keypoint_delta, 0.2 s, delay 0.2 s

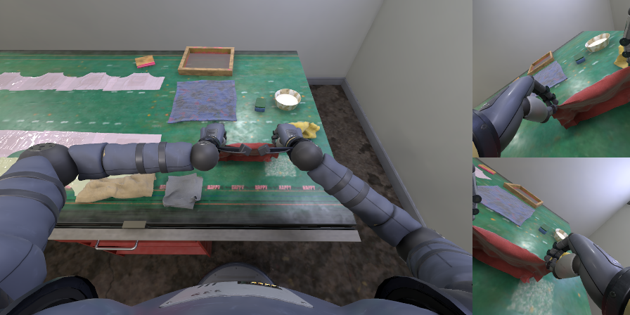R 143 532 435, -9 94 33, 3 -33 94, 0, tips 16 44 122, 24 54 125, 6 52 124, -10 43 56, -22 42 51. L -50 531 436, 8 94 33, 3 33 -94, 0, tips 15 -41 123, 23 -51 125, 6 -51 123, -10 -43 56, -22 -42 51. Base. Head 0 55. Camera 1501, 0 82 57, 100 0 0

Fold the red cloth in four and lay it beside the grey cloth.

R500510467500498510501496509t501514494i498492497m499493497r500500500l500500501 L501511467499498509498497508t503483493i498509496m500505497r500500500l501501501 B500500500
